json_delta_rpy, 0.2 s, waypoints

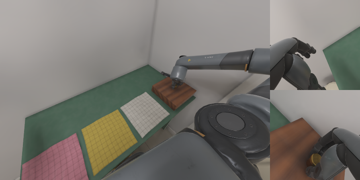R 415 -512 887, 0 -7 -100, 36 -93 7, 25, tips 17 24 123, 25 65 125, 6 65 125, -14 43 57. L 420 438 1059, 0 -1 -100, -96 -26 0, 96, tips 17 13 122, 29 -106 123, 6 -107 125, -18 -107 121. Base. Head -26 49. Camera 120 -34 1380, 59 -29 -75, -44 -90 0

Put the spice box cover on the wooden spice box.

{"right": {"position": {"x": -0.1, "y": -0.1, "z": 0.0}, "grip": 0.55, "thumb": {"thumb_x": 0.0, "thumb_y": -13.8, "thumb_z": 0.0}, "index": {"index_x": 1.5, "index_y": 15.9, "index_z": -1.1}, "middle": {"middle_x": 0.0, "middle_y": 16.5, "middle_z": -0.1}, "ring": {"ring_x": 0.0, "ring_y": -2.6, "ring_z": 7.3}}, "left": {"position": {"x": 0.1, "y": 0.0, "z": 0.1}}}
